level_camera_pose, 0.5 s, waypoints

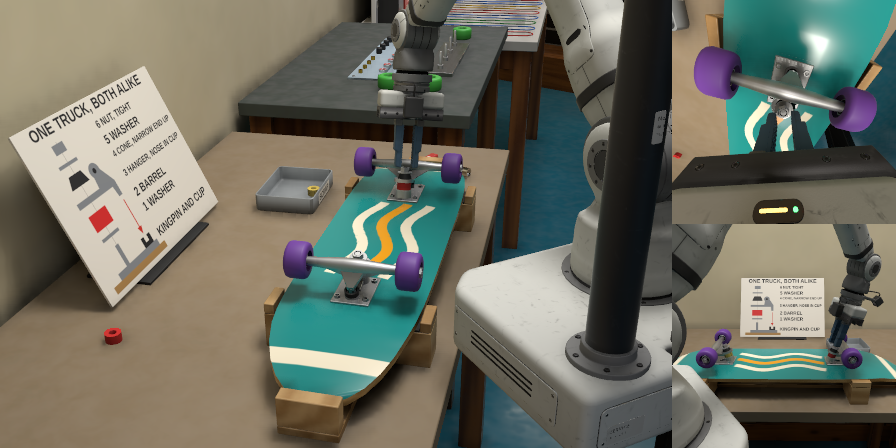R 110 526 1373, -8 97 -24, 99 10 5, 18. Base. Camera 1489, -1 43 90, 100 3 0
R528631593492597476599510505018 B500500500

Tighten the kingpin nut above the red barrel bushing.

R528633593492597476571522567018
